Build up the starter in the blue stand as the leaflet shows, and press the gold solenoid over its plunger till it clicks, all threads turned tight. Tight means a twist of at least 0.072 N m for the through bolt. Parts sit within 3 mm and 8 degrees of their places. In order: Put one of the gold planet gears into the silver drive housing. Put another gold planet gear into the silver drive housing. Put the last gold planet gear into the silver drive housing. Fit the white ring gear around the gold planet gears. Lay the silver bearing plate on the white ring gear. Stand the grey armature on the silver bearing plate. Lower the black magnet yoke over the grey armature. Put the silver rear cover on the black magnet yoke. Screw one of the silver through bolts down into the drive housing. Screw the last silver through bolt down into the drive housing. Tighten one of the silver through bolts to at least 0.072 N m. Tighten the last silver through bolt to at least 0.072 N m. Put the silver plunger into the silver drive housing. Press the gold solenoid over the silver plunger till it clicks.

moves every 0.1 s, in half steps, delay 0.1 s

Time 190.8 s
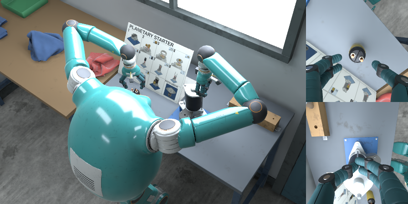C551 R534804511500600501432501427000t500494644i512505645m488510646e574761448 L449834550500600500400500497062t500540646i512461647m488461647e382763582

R493504500500620500500
R494504502498620501500
R492504503498620501500e497484502
R492504506500620500500
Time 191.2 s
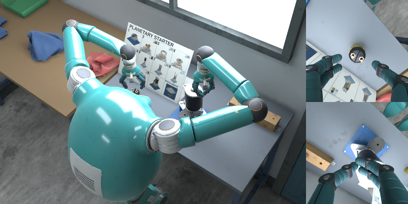C551 R533804510500600501400500507000t500494645i512505645m488510646e574758448 L449834550500600500400500497062t500540646i512461647m488461647e382763582

R493504508500620500500
R495504506501618502500t500504498m500497499
R496504508501618502500m500498500
R497504510500620500500e496486505
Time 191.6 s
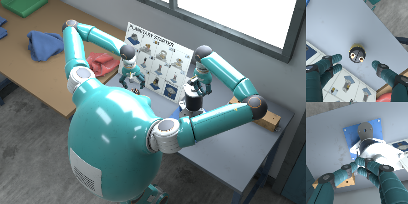C551 R532804511501600501442500581000t500493645i512505645m488508645e573755448 L449834550500600500400500497062t500540646i512461647m488461647e382763582

R497504510500620500500e496484505
R500504510500620500500e497486502
R503504510501620502500e497488502
R503504510501620502500e497490502
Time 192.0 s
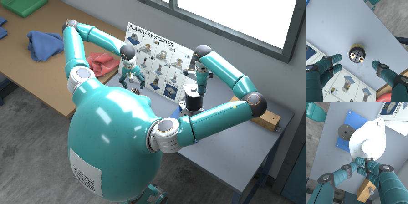C551 R532804512501600500527500596000t500492645i512505645m488507645e572752449 L449834550500600500400500497062t500540646i512461647m488461647e382763582

R504506509500620500500e498490501
R508504507500618500500e497488500
R506504505500620500500e499488496
R507504502500620500500e498488494
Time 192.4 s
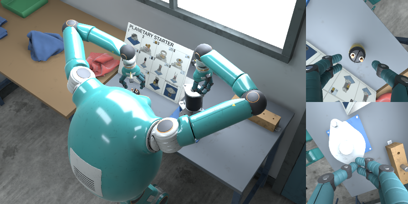C551 R532804513500600500591500541000t500493645i512505645m488507645e572749449 L449834550500600500400500497062t500540646i512461647m488461647e382763582

R508504501500620500500
R506504498500620500500
R503504498500592500500
R500504500500546500500
